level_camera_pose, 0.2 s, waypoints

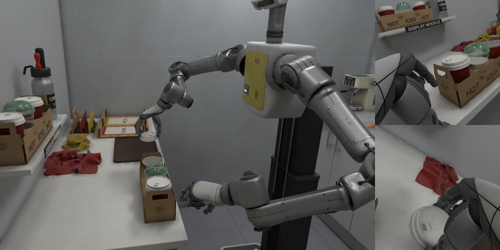R -169 483 1305, 0 100 0, -100 0 5, 70, tips 12 10 134, 25 95 136, 7 96 135, -11 93 131. L 37 542 827, -27 85 45, 92 37 -15, 47, tips 12 -8 134, 16 -94 136, 6 -47 81, -11 -36 72. Base. Camera 1505, 1 31 95, 100 -2 0
R458621576500600500400500505070t500500500i500500500m500500500r500500500 L509636457473585545592537485047t500500500i500500500m500500500r500500500 B500500500

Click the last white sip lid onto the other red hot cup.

R461619563500600500400500504055t497518498i500489500m500492499r500497500 L509635457473585545592537485047t500499500i500501500m500501499 B500501500
